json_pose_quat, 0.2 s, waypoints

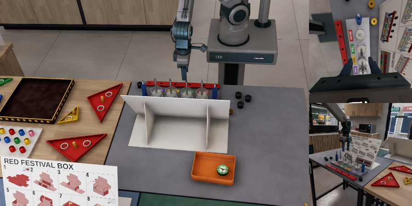R 452 -200 170, 0 1 -100, 100 2 0, 48. Base. Camera 1677 2 1202, -69 -20 -69, -19 98 -10
{"arm": {"position": [0.452, -0.200, 0.170], "rotation": [0.002, -0.701, -0.714, -0.003], "gripper": 0.048}, "base": [0.000, 0.000, 0.000]}

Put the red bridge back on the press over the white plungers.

{"arm": {"position": [0.422, -0.210, 0.171], "rotation": [0.003, -0.700, -0.714, -0.003]}}
